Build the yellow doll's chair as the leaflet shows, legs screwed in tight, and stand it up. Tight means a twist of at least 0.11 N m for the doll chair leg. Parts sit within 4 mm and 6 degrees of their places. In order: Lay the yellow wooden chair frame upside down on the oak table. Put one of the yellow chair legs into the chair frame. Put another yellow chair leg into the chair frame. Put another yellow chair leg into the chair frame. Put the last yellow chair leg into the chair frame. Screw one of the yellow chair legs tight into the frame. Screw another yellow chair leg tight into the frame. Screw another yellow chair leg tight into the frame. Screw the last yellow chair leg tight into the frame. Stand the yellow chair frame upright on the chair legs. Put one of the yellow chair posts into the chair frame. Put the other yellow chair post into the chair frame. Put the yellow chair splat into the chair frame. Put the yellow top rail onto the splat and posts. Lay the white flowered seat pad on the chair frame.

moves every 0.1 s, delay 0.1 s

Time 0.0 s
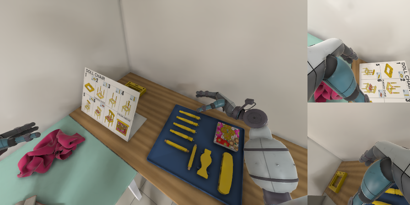C547 R564622371406527520524512596119t521486652i530630654m506630655e607645226 L375614319565522573574460446119t521513652i530370654m506370654e401638167 E488547

hold
R497501502501499499500t500503501i500497501m500496500
R491502506502497496500t500507501i500493501m500493500
R481504513504493492500t500510501i500490501m500490500
R470506521505489488500t500511500i500490500m500489500
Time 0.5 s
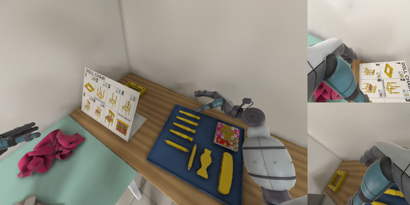C547 R561623372406530518522509597112t521492653i530624655m506625654e607645228 L375614319565522573574460446119t521513652i530370654m506370654e401638167 E488547

R461509527507486485500t500510500i500490500m500489500
R457509530508485483500t500510500i500490500m500489500
R456509529509484482500t500511500i500490500m500489500
R455508529509484482500t500511500i500490500m500489500e497489556
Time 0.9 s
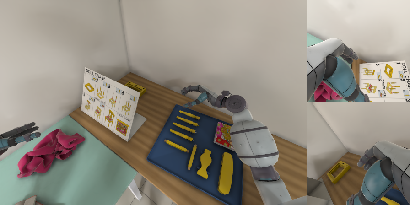C547 R545627383413549503502496600086t521505653i530610655m506611654e611642245 L375614319565522573574460446119t521513652i530370654m506370654e401638167 E488547

R455509529509485482500t500511500i500489500m500489500e492488556
R454509529509485482500t500499500i500501500m500499500e488487556
R454509529509484482500t500509500i500495500m500497500
R454510529509484482500t500499500i500498500m500498500
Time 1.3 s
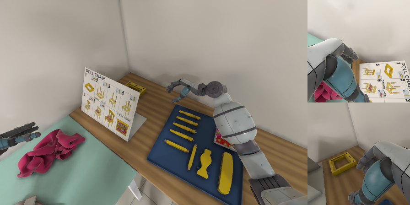C547 R526632395429570492476487596069t521513653i530603655m506602655e608637269 L375614319565522573574460446119t521513652i530370654m506370654e401638167 E488547

R453509529509485482500t500504500m500495500
R453509528509485482500t500501500i500498500m500499500
R453509528509484482500t501515498i500490499m500496499
R452510528510484482500t500501500i500498500m500498500
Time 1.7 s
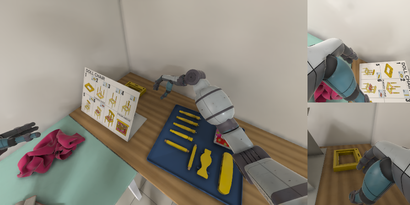C547 R508637406452587488451485586060t521517653i530598655m506598655e599629292 L375614319565522573574460446119t521513652i530370654m506370654e401638167 E488547

R452510528510484482500t500501500i500498500m500499500
R452510527509485482500t499495501i500503500
R453510526509485483500
R453512525509485483500t500499500
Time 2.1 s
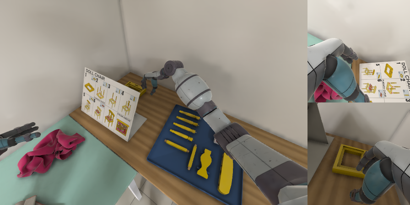C547 R489642418479597491429491570055t521520653i530595655m506597654e583619312 L375614319565522573574460446119t521513652i530370654m506370654e401638167 E488547

R460516522508487485500
R470520516507490489500
R483521509505494494500m500499500
R493517504
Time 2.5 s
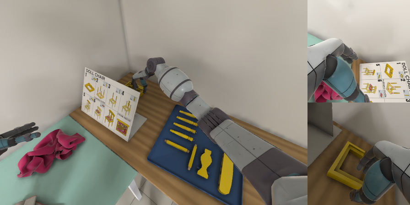C547 R476650426499600499417500556056t521520653i530596655m506597654e566609324 L375614319565522573574460446119t521513652i530370654m506370654e401638167 E488547

R498511500501500500500
hold
hold
hold
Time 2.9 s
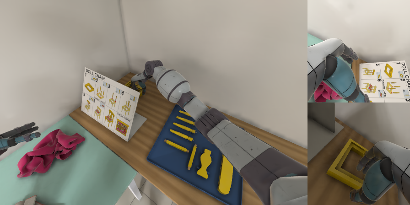C547 R475653427500600500417500555056t521520653i530596655m506596654e563610324 L375614319565522573574460446119t521513652i530370654m506370654e401638167 E488547

hold
R498502501
R497505502
R495510502
R495514502
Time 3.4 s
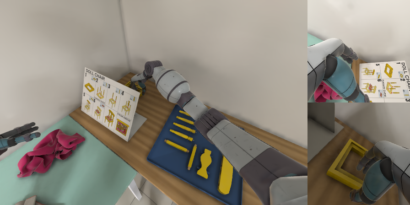C547 R474654427500600500417500555056t521520653i530596655m506596654e562610324 L375614319565522573574460446119t521513652i530370654m506370654e401638167 E488547

R496517501
R498516500
R499513500
R500507500
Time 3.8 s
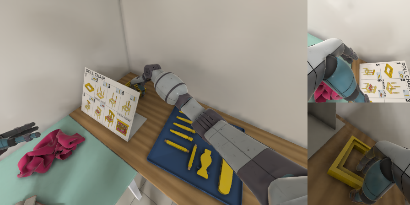C547 R473661428500600500417500555056t521520653i530596655m506596654e559611323 L375614319565522573574460446119t521513652i530370654m506370654e401638167 E488547

R500503500
hold
hold
Rt500503500i500497500m500497500
Rt500505500i500495500m500495500
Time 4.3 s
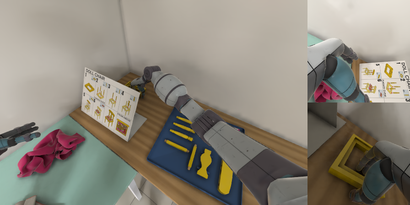C547 R472663428500600500417500555055t521520653i530596655m506596654e559611323 L375614319565522573574460446119t521513652i530370654m506370654e401638167 E488547

hold
Rt500504500i500495500m500495500
Rt500504500i500495500m500495500
Rt500504500i500495500m500495500
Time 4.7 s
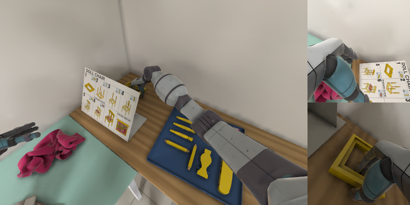C547 R472663428500600500417500555045t521524653i530590655m506590654e559611323 L375614319565522573574460446119t521513652i530370654m506370654e401638167 E488547

Rt500504500i500495500m500495500
Rt500504500i500495500m500495500
Rt500505500i500495500m500495500
Rt500505500i500495500m500495500
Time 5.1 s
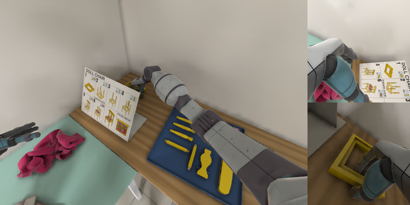C547 R472663428500600500417500555035t522528653i530584655m506583654e559611323 L375614319565522573574460446119t521513652i530370654m506370654e401638167 E488547

Rt500505500i500495500m500495500
Rt500505500i500495500m500495500
Rt500506500i500501500m500501500
Rt500507498i500496499m500498499
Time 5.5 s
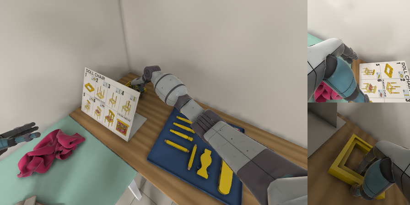C547 R472663428500600500417500555026t522532654i530579655m506579655e559611323 L375614319565522573574460446119t521513652i530370654m506370654e401638167 E488547

Rt501519494i500488496m500494497
Rt503530490i500480493m500489496
Rt503532488i500478492m500488495
Rt503532488
Rt503532489
hold
Rm501488496
R500497500
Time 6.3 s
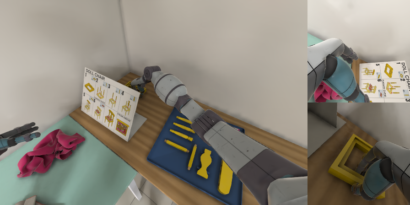C547 R472663428500600500417500555023t522535653i531578654m505578654e559611323 L375614319565522573574460446119t521513652i530370654m506370654e401638167 E488547

R500492500
R500481500
R500469500
R500460500
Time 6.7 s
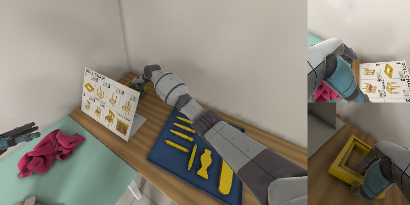C547 R472659428500600500417500556023t522535653i531578654m506579655e560611323 L375614319565522573574460446119t521513652i530370654m506370654e401638167 E488547

R500457499
R504458496
R511461491
R522466483
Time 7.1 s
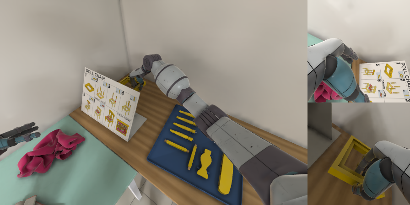C547 R473642427500600500417500556023t521535653i531578654m506579655e562607326 L375614319565522573574460446119t521513652i530370654m506370654e401638167 E488547

R531469475
R537470470
R539471468499500500500
R539472468
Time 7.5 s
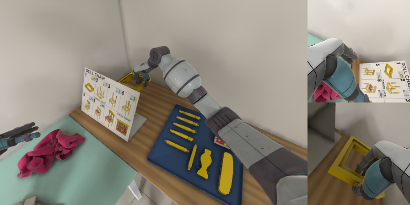C547 R484629418500600501417500556023t521535653i531578654m506579655e576608323 L375614319565522573574460446119t521513652i530370654m506370654e401638167 E488547

R539472469
R538473468
R539472468
R538473469t505532489i498478492m501487494
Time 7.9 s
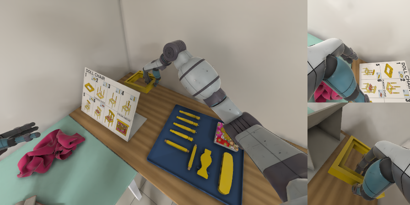C547 R501617405500600501417500556023t521535653i531578654m506579655e593609317 L375614319565522573574460446119t521513652i530370654m506370654e401638167 E488547

R537473470
R531478475
R522484482
R511491490
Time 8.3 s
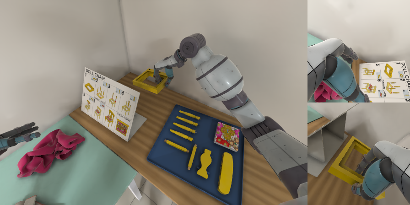C547 R515606392500600501417500556022t522535653i529578655m506578655e608607311 L375614319565522573574460446119t521513652i530370654m506370654e401638167 E488547

R504496497
hold
R500500500
hold
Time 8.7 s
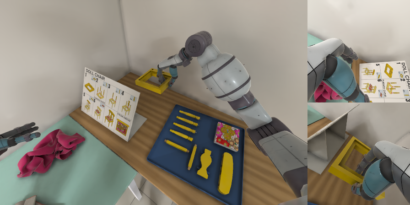C547 R518604390500600500417500556022t522535653i529578655m507578655e610607310 L375614319565522573574460446119t521513652i530370654m506370654e401638167 E488547

E493501
E472505
E441510
E407516
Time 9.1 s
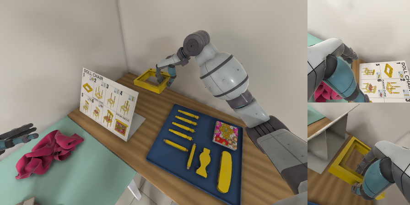C547 R514604390500600499415501553022t522535653i529578655m507578655e608606313 L372614316563522575576460448119t521513652i530370654m506370654e403638164 E487547

E378520
E358524
E350525
R500499500500500501500 E356524
